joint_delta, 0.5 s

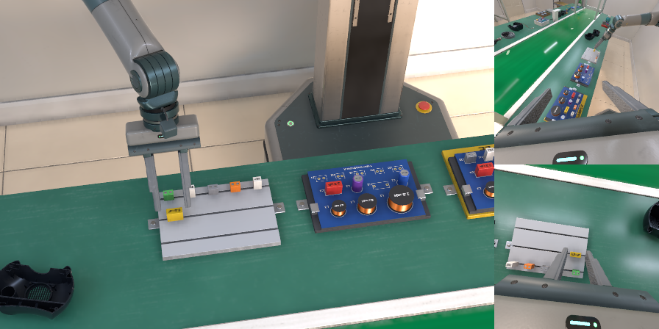R joints 65 81 -81 104 -107 57 27, 567 -560 67, 36 0 -93, 0 -100 0, 45. L joints 43 46 -14 119 -80 85 -1, 547 189 312, 19 -79 -58, -86 -42 29, 128. Torso joints 666. Base. Camera 1511 -536 1306, -63 8 -77, 15 99 -2

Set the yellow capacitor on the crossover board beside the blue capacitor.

R491497496498493489505500 B500500500
